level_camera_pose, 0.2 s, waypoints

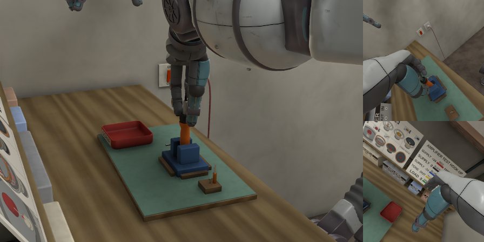R -159 136 1039, 0 100 0, -84 0 -54, 119, tips 21 -14 152, 30 130 154, 6 130 155. L 18 318 851, 0 100 0, 22 0 -97, 36, tips 22 -30 153, 33 -86 154, 9 -86 154. Camera 451, 1 37 93, 100 -2 0
R460534510500600500416500446119t500500500i500500500m500500500 L504579463500600500522500403036t500500500i500500500m500500500

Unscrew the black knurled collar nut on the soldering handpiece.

L504579463500600501522501403030t500496500i500503500m500503500
